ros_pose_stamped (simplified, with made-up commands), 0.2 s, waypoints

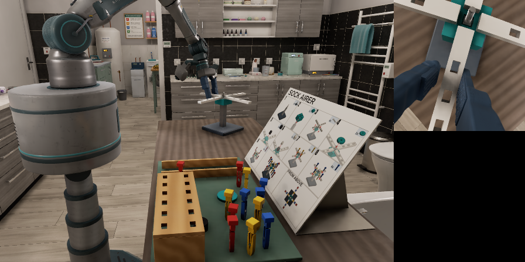R 645 98 161, 8 -34 -94, -97 -26 1, 29. Base. Camera -20 -1060 413, 43 85 -31, 89 -46 -1
pose: {position: {x: 0.6454, y: 0.0982, z: 0.1607}, orientation: {x: 0.780, y: -0.599, z: 0.137, w: 0.113}}
gripper: {position: 0.0289}
base: {forward: 0.0000, left: 0.0000, turn_left: 0.000}

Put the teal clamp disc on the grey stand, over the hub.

pose: {position: {x: 0.6452, y: 0.0982, z: 0.1611}, orientation: {x: 0.781, y: -0.599, z: 0.136, w: 0.112}}
gripper: {position: 0.0358}
